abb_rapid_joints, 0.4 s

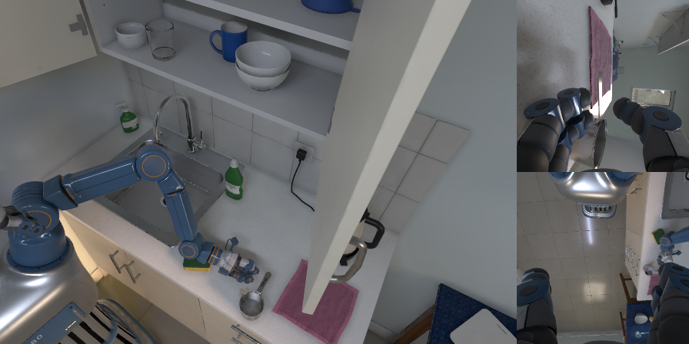R joints -58 23 -6 62 -10 111 -40, 304 60 593, 0 0 -100, 0 100 0, 115, tips 0 -72 116, 15 70 117, -15 70 117. L joints 63 58 21 102 -28 -55 154, 533 509 70, 90 33 -28, 26 9 96, 22, tips 0 23 116, 15 -21 117, -15 -21 117. Torso joints 325. Camera 806 100 1112, -38 56 -74, 79 60 5
T_ROB_R: MoveAbsJ [-58.0,23.5,-6.2,61.5,-10.4,110.8,-40.4], vmax, fine, tool0;
T_ROB_R: g_MoveTo 114.6;
T_ROB_R: Set_thumb [0.0,-71.6,115.8];
T_ROB_R: Set_index [15.3,70.4,117.4];
T_ROB_R: Set_middle [-15.3,70.4,117.4];
T_ROB_L: MoveAbsJ [62.7,58.4,21.3,102.3,-27.9,-54.7,154.2], vmax, fine, tool0;
T_ROB_L: g_MoveTo 21.7;
T_ROB_L: Set_thumb [0.0,23.0,115.5];
T_ROB_L: Set_index [15.4,-21.2,117.1];
T_ROB_L: Set_middle [-15.1,-21.3,117.2];
Set_torso [324.7];

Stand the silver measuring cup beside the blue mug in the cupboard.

T_ROB_R: MoveAbsJ [-58.1,23.4,-6.2,61.6,-10.4,110.8,-40.4], vmax, fine, tool0;
T_ROB_L: MoveAbsJ [60.3,62.5,22.0,94.6,-27.2,-51.2,154.5], vmax, fine, tool0;
T_ROB_L: g_MoveTo 21.3;
T_ROB_L: Set_thumb [0.0,22.9,115.5];
T_ROB_L: Set_index [15.4,-20.9,117.2];
T_ROB_L: Set_middle [-14.8,-21.0,117.6];
